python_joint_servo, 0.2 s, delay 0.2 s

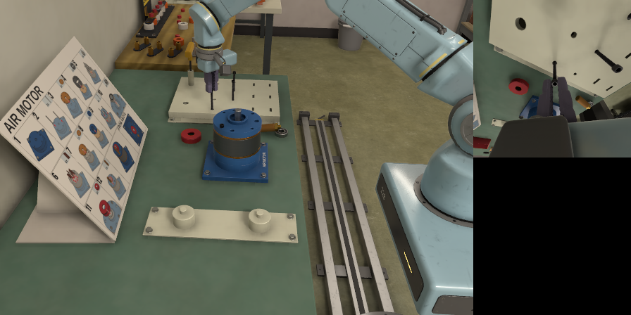R joints 40 59 4 65 -22 66 -7, 578 -407 70, 0 0 -100, -73 -69 0, 8. Torso joints 585. Base. Camera 463 624 574, 3 -81 -58, -100 -5 2
arm.servo_j([0.700, 1.032, 0.072, 1.128, -0.389, 1.155, -0.122])
arm.gripper.move(0.008)
torso.move(0.585)
base.move(0.000, 0.000, 0.000)

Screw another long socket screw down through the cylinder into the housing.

arm.servo_j([0.705, 0.994, 0.085, 1.143, -0.408, 1.186, -0.189])
arm.gripper.move(0.000)
